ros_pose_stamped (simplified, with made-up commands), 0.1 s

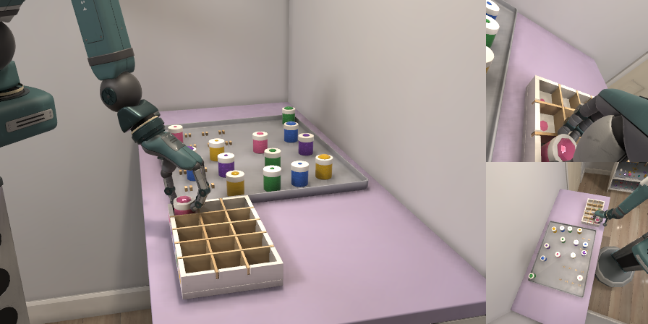R 135 -433 62, 0 0 -100, 13 -99 0, 33, tips 14 21 124, 21 68 126, 4 70 125. Base. Camera -596 -1022 504, 79 49 -37, 52 -85 -2
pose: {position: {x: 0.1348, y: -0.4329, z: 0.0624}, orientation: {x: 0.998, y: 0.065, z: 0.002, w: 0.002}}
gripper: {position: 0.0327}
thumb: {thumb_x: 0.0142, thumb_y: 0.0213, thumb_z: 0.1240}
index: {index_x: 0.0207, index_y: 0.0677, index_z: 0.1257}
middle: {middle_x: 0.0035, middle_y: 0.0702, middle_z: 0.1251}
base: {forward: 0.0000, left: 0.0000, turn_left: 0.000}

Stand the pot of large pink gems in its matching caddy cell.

pose: {position: {x: 0.1361, y: -0.4326, z: 0.0643}, orientation: {x: 0.998, y: 0.070, z: 0.002, w: 0.001}}
gripper: {position: 0.0177}
thumb: {thumb_x: 0.0151, thumb_y: 0.0342, thumb_z: 0.1213}
index: {index_x: 0.0208, index_y: 0.0602, index_z: 0.1238}
middle: {middle_x: 0.0040, middle_y: 0.0659, middle_z: 0.1243}
base: {forward: -0.0001, left: 0.0000, turn_left: 0.000}
